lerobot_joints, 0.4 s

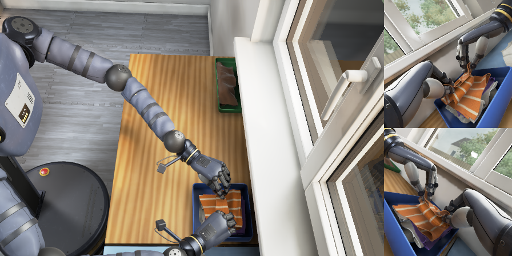R joints 51 43 -50 60 137 -32 -78, 730 -265 838, 49 45 -74, 59 46 67, 0, tips 15 39 125, 21 51 126, 4 50 125, -12 47 121, -27 49 110. L joints 65 -2 -78 51 -5 -14 72, 724 -181 838, 50 -44 -75, -60 44 -66, 0, tips 15 -39 126, 22 -53 127, 4 -50 126, -13 -47 122, -27 -49 109. Torso joints 592. Base. Camera 577 -668 1846, 4 59 -80, 100 0 5
{"right_j1.pos": 51.3, "right_j2.pos": 43.2, "right_j3.pos": -50.1, "right_j4.pos": 60.4, "right_j5.pos": 137.1, "right_j6.pos": -32.2, "right_j7.pos": -78.1, "right_grip.pos": 0, "right_thumb_x.pos": 15.0, "right_thumb_y.pos": 38.9, "right_thumb_z.pos": 125.3, "right_index_x.pos": 21.3, "right_index_y.pos": 51.3, "right_index_z.pos": 125.9, "right_middle_x.pos": 3.9, "right_middle_y.pos": 49.6, "right_middle_z.pos": 124.8, "right_ring_x.pos": -12.2, "right_ring_y.pos": 47.3, "right_ring_z.pos": 121.4, "right_little_x.pos": -27.1, "right_little_y.pos": 49.3, "right_little_z.pos": 109.6, "left_j1.pos": 65.0, "left_j2.pos": -2.2, "left_j3.pos": -78.3, "left_j4.pos": 51.0, "left_j5.pos": -4.8, "left_j6.pos": -14.0, "left_j7.pos": 72.1, "left_grip.pos": 0, "left_thumb_x.pos": 15.3, "left_thumb_y.pos": -39.2, "left_thumb_z.pos": 126.1, "left_index_x.pos": 22.0, "left_index_y.pos": -53.3, "left_index_z.pos": 126.5, "left_middle_x.pos": 3.7, "left_middle_y.pos": -49.5, "left_middle_z.pos": 126.2, "left_ring_x.pos": -12.8, "left_ring_y.pos": -46.6, "left_ring_z.pos": 121.9, "left_little_x.pos": -27.5, "left_little_y.pos": -48.9, "left_little_z.pos": 109.0, "t1.pos": 592.4, "forward.pos": 0.0, "left.pos": 0.0, "turn_left.pos": 0.0}

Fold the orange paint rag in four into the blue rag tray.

{"right_j1.pos": 48.9, "right_j2.pos": 46.8, "right_j3.pos": -51.3, "right_j4.pos": 65.8, "right_j5.pos": 136.7, "right_j6.pos": -30.8, "right_j7.pos": -76.3, "right_grip.pos": 0, "right_thumb_x.pos": 17.1, "right_thumb_y.pos": 62.1, "right_thumb_z.pos": 116.1, "right_index_x.pos": 19.6, "right_index_y.pos": 37.1, "right_index_z.pos": 119.9, "right_middle_x.pos": 4.0, "right_middle_y.pos": 44.5, "right_middle_z.pos": 122.2, "right_ring_x.pos": -12.2, "right_ring_y.pos": 47.2, "right_ring_z.pos": 121.4, "right_little_x.pos": -27.0, "right_little_y.pos": 49.2, "right_little_z.pos": 109.6, "left_j1.pos": 64.5, "left_j2.pos": 0.5, "left_j3.pos": -81.4, "left_j4.pos": 58.2, "left_j5.pos": -2.9, "left_j6.pos": -18.4, "left_j7.pos": 72.6, "left_grip.pos": 0, "left_thumb_x.pos": 15.6, "left_thumb_y.pos": -52.9, "left_thumb_z.pos": 121.8, "left_index_x.pos": 20.6, "left_index_y.pos": -44.1, "left_index_z.pos": 123.8, "left_middle_x.pos": 4.2, "left_middle_y.pos": -44.6, "left_middle_z.pos": 123.2, "left_ring_x.pos": -12.8, "left_ring_y.pos": -46.5, "left_ring_z.pos": 121.8, "left_little_x.pos": -27.5, "left_little_y.pos": -49.1, "left_little_z.pos": 108.7, "t1.pos": 591.8, "forward.pos": 0.0, "left.pos": 0.0, "turn_left.pos": 0.0}
